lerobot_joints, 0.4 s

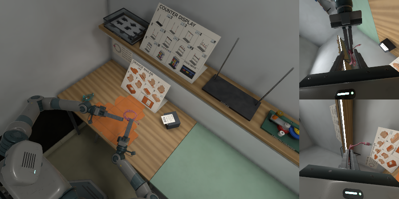R joints 47 35 -85 116 -75 -64 19, 636 -48 1142, 81 32 49, 46 18 -87, 5. L joints 46 46 -59 118 99 -12 26, 599 12 1139, 38 -93 1, 45 17 -88, 40. Torso joints 790. Base. Camera 148 -442 2308, 49 29 -82, 63 -77 11
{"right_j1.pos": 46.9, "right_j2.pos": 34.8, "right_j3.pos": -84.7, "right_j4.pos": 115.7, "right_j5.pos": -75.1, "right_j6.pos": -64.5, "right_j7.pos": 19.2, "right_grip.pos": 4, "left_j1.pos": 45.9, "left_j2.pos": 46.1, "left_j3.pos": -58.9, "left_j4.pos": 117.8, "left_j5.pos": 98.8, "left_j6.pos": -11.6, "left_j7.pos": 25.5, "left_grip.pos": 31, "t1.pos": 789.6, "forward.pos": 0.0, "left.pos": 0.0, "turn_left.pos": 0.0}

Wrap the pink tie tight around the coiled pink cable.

{"right_j1.pos": 46.8, "right_j2.pos": 35.3, "right_j3.pos": -84.7, "right_j4.pos": 115.6, "right_j5.pos": -75.5, "right_j6.pos": -64.5, "right_j7.pos": 20.1, "right_grip.pos": 0, "left_j1.pos": 47.4, "left_j2.pos": 46.0, "left_j3.pos": -60.7, "left_j4.pos": 117.7, "left_j5.pos": 96.4, "left_j6.pos": -10.9, "left_j7.pos": 28.3, "left_grip.pos": 31, "t1.pos": 789.6, "forward.pos": 4.0, "left.pos": -23.9, "turn_left.pos": -0.3}
